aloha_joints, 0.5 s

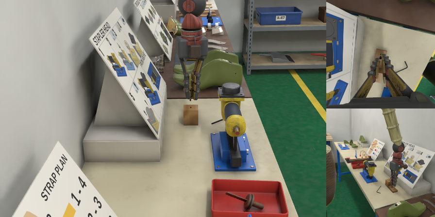R joints 11 41 34 82 1 22 -118, 603 -110 870, 1 0 -100, -96 -28 -1, 7. Torso joints 395. Base. Camera 583 1171 1355, 8 -92 -39, -100 -7 -3
[0.192, 0.708, 0.596, 1.433, 0.009, 0.385, -2.058, 0.05, 0.395, 0.000, 0.000, 0.000]

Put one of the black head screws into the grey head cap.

[0.145, 0.482, 0.583, 1.592, 0.003, 0.458, -1.981, 0.00, 0.395, 0.000, 0.000, 0.000]
